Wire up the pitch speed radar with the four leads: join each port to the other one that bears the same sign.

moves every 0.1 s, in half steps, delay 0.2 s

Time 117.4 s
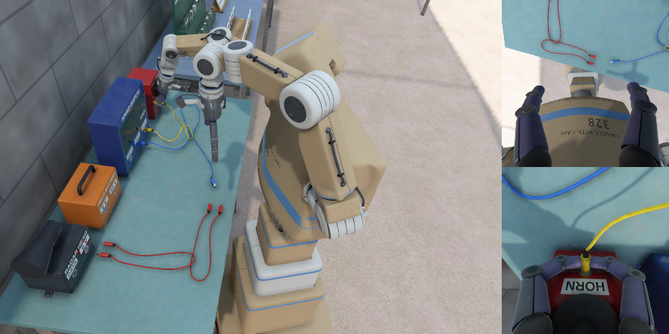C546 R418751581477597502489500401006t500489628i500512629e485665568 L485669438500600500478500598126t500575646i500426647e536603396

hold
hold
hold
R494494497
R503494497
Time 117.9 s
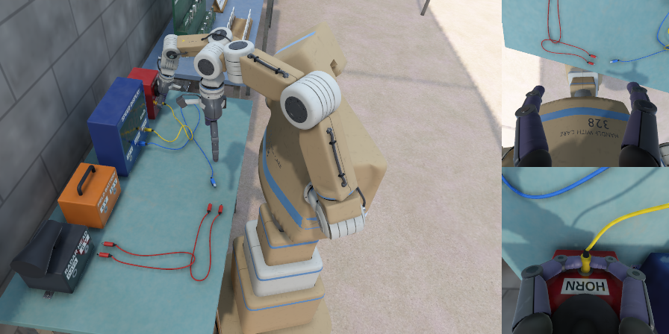C546 R418751581477597502489500401006t500489627i500512629e485665568 L485669438500600500478500598126t500575646i500426647e536603396

R506494497
R508494497
R508494497
R508494497
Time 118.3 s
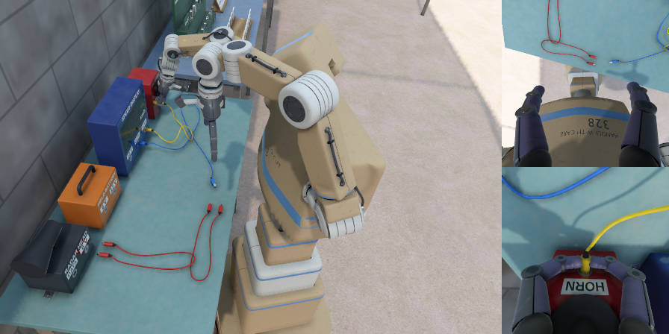C546 R419751581476597502489500401006t500489628i500512629e487665569 L484669438500600500478500598126t500575646i500426647e536603396

hold
hold
R504494498
hold
hold
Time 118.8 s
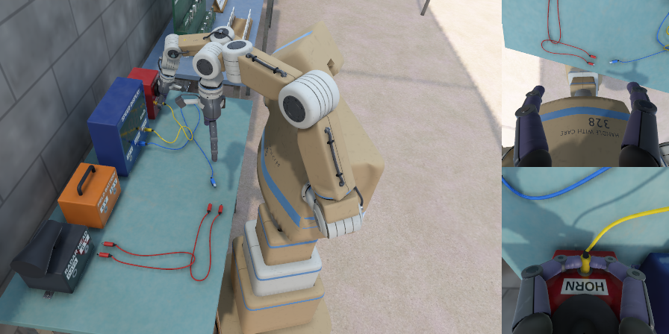C546 R419751581476597502489500401006t500489628i500512629e487665570 L484669438500600500478500598126t500575646i500426647e537603395

hold
Rt500516488i500473480
Rt500507496i500487493
Rt500499500i500499500
Rt500497500i500502500
Rt500496499i500504499
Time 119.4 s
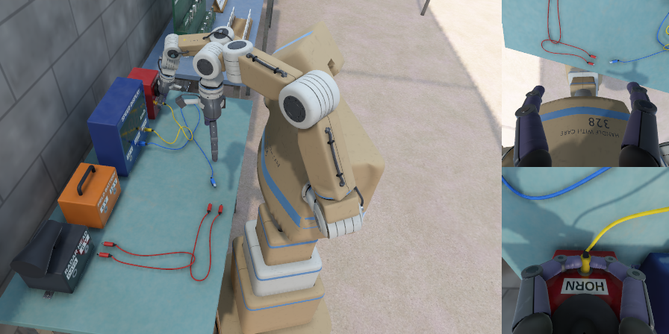C546 R419751581476597502489500401007t500488628i500512630e487665570 L484669438500600500478500598126t500575646i500426647e537603395

R504498498t500494501i500506500
Ri500506500
R503496497i500504501
R503494497i500501501
